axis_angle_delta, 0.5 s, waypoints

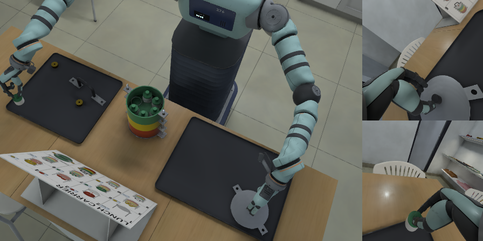R 724 -511 110, 26 22 -94, 64 -77 0, 3, tips 13 27 104, 14 48 105, 5 37 57. L 715 405 64, 0 0 -100, -98 17 0, 30, tips 13 -18 104, 20 -61 105, 5 -61 105. Base. Camera 1118 222 1125, -48 -13 -87, -40 91 8

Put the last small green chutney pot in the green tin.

right position: -4.0 9.2 7.0; rotation: 0.02 0.00 1.00 6.9; gripper: 0.0; thumb: 0.1 1.3 -0.4; index: 0.2 -1.2 -0.4; middle: 0.0 0.0 -0.3
left position: 0.0 0.1 -0.1; rotation: -0.32 0.63 -0.71 0.4; gripper: 3.1; thumb: 0.0 0.0 0.0; index: 0.0 0.2 0.0
base: 0.0 0.0 0.0
